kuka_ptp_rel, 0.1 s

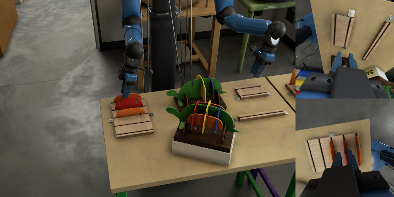R joints 6 3 98 -15 -100 79, 456 -313 108, 0 -25 -97, -100 -3 1, 22. L joints 20 12 93 15 -110 74, 483 307 142, 0 -26 -97, 100 0 0, 22. Torso joints 832. Base. Camera 1673 -422 1017, -78 14 -61, 19 98 -2

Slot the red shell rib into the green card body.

R: PTP_REL {A1 0.36, A2 -0.17, A3 0.09, A4 0.06, A5 0.33, A6 -0.05}
L: PTP_REL {A1 -0.02, A2 -0.03, A3 0.07, A4 0.00, A5 -0.02, A6 0.02}
